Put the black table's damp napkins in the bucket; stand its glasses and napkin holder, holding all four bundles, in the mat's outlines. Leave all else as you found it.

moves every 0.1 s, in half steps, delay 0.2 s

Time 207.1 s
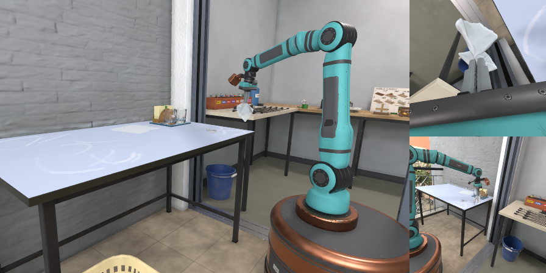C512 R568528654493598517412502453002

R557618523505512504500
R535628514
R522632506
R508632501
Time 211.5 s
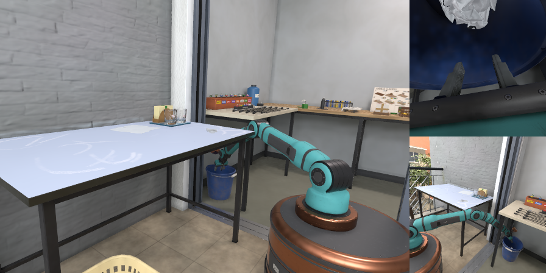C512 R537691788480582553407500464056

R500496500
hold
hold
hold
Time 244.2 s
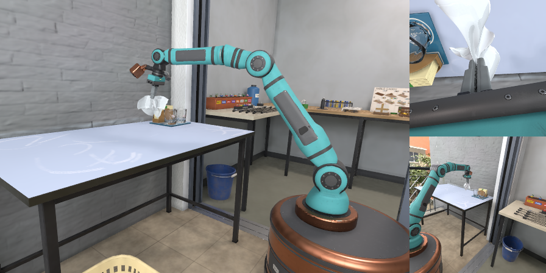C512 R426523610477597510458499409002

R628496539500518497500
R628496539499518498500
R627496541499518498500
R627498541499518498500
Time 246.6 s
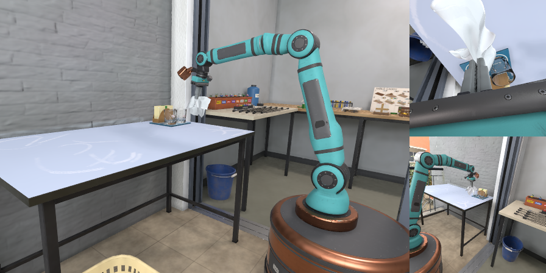C512 R487523630482597515434499425002

R559496516502508499500
R597496528502514499500
R618496535500516500500
R628496539499518498500
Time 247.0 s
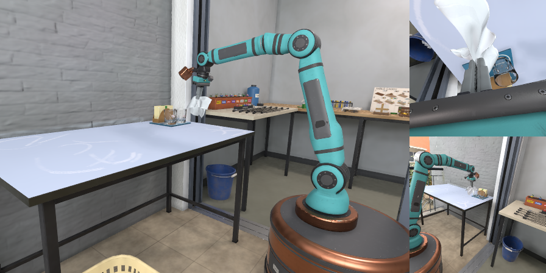C512 R491523631483597515432500426002

R631496540499518498500
R633496539500520497500
R633498539502520499500
R633496539502520499500
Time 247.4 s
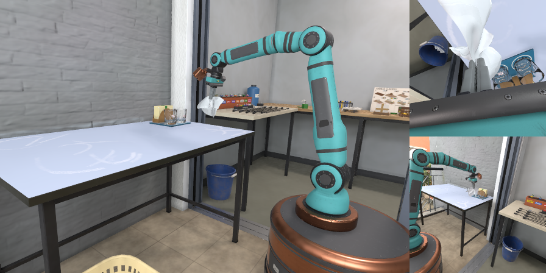C512 R512523638484597516425499434002

R633496539502518499500
R633496539502518499500
R632498541502518499500
R631504540502518499500
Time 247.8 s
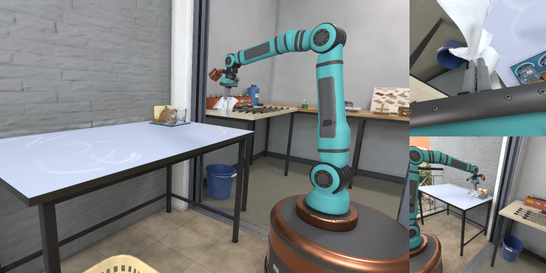C512 R535522645487597518418499443002

R631514540502518499500
R626530536502518499500
R621548535502516499500
R605572532502514499500
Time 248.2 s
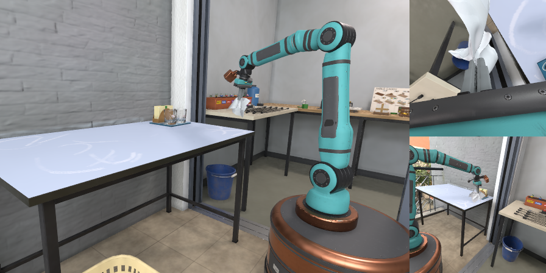C512 R559524653489597520412499452002

R590592528502512499500
R570608521502510499500
R551620515502508499500
R530628507
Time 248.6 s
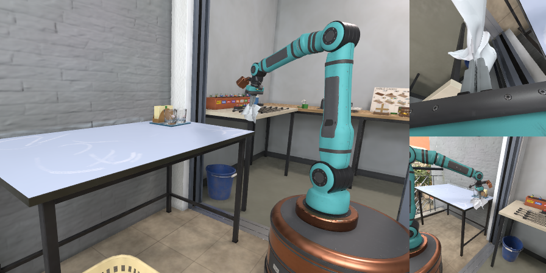C512 R578535659490597522408500461002

R517632503
R506634498
R503634498
R500634497
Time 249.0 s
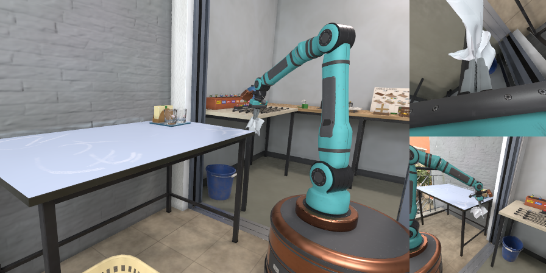C512 R585557662492597522407500464002

R502634499
R498634501
R498632507
R493630515503500500500
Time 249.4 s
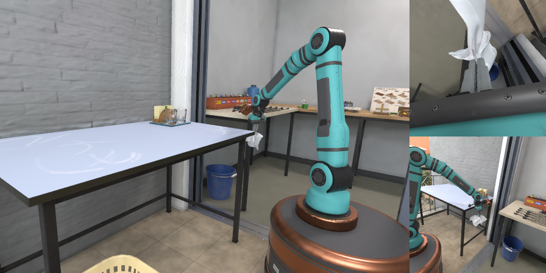C512 R585582662492597522407500464002

R491630524504500502500
R486626538
R481622549505500504500
R476612565507500502500
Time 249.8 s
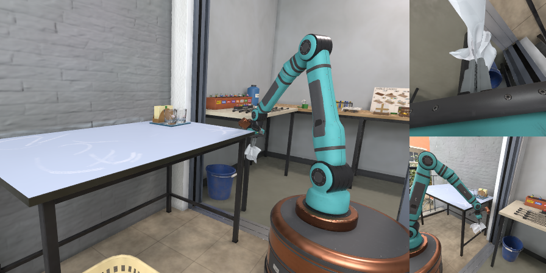C512 R584606664491597523407500464002

R471604576510500503500
R466592589511502504500
R462582597511500504500
R459566610514500505500
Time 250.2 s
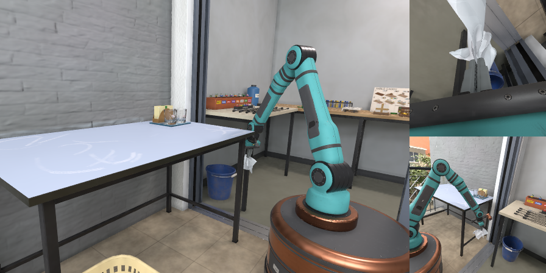C512 R580627675490596526407500464002

R457554616514500505500
R454540623515500507500
R453530624515500507500
R451520628516500505500
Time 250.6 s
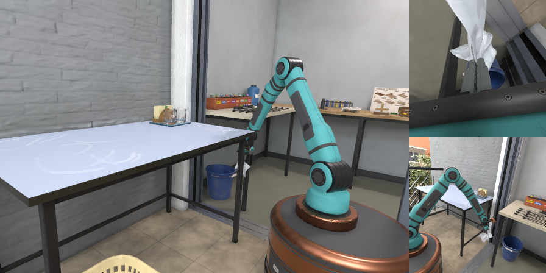C512 R573641693488594532407500464002

R451514628516500505500
R450510631516500505500
R452510630514500505500
R450508631514500505500
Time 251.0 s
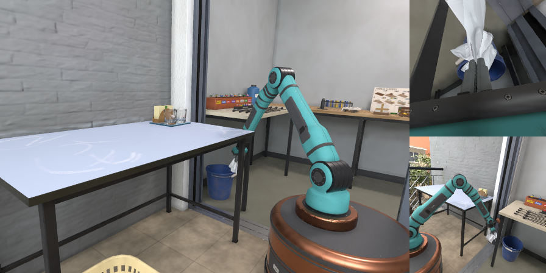C512 R565647716485590540407500464002

R450508631515500507500
R450508631516500505500
R452510630516500505500
R452520627514500505500
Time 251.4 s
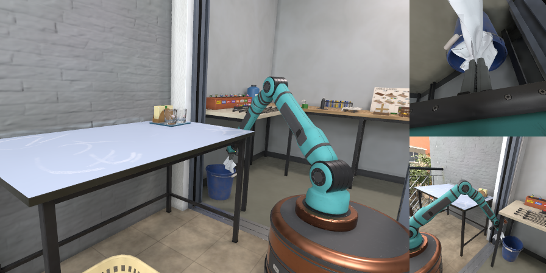C512 R556649739482587547407500464002

R456534622512500506500
R460558611
R464576599507500502500
R469594583
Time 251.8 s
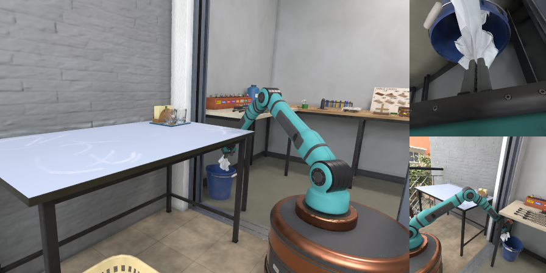C512 R547654761480582553407500464002

R472604570503500500500
R476610562500502500500
R478608558
R482594550499500498500
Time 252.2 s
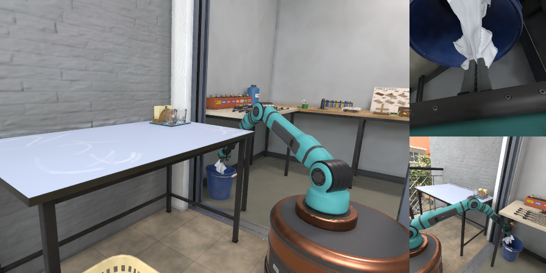C512 R541671777479581554407500464002

R486572538500500500540
R492538523500500500540
R497512510500500500540
R501496502500500500540
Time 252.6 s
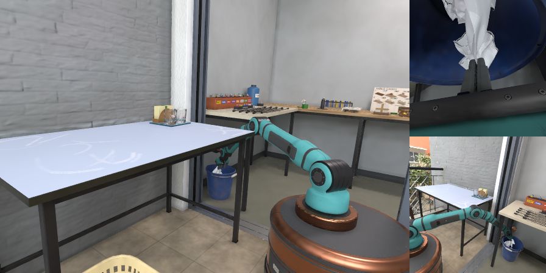C512 R538690787480582553407500464014

R500496497500500500528
hold
hold
hold
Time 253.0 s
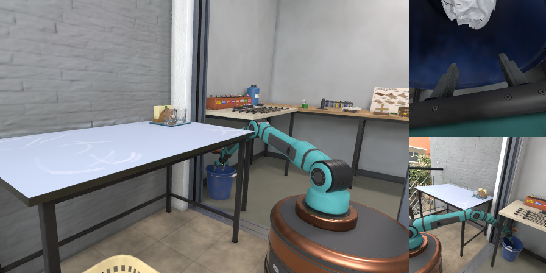C512 R538691788480582553407500464070

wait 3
R499494498
hold
hold
R507474480
R515450459
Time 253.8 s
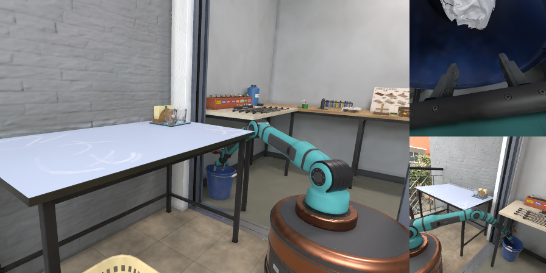C512 R537691788480582553407500464070

R523420436
R526404424
R529402414497500500500
R531400407496500498503
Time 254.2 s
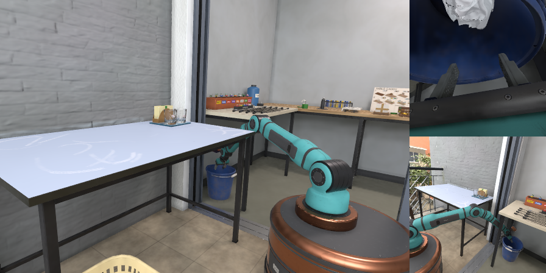C512 R539685782480582554407500464070

R533406403494500499500
R536412397493500498503
R539422392493500498500
R543432386490500497504
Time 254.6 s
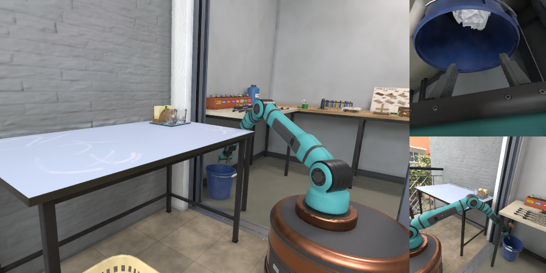C512 R545668766480583553407500464073

R545440382489500496500
R545444380486500495503
R544446378488500494500
R547446378486500495504
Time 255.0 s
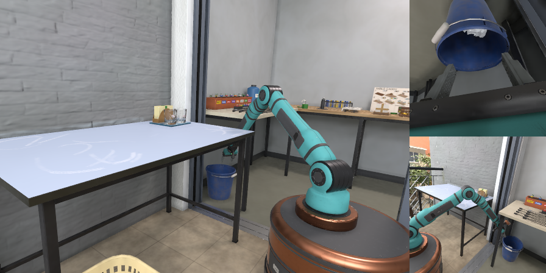C512 R552656747481585549407500464080

R547448378488500497500
R547448378488500497504
R544448378489500496500
R544446378488500494504
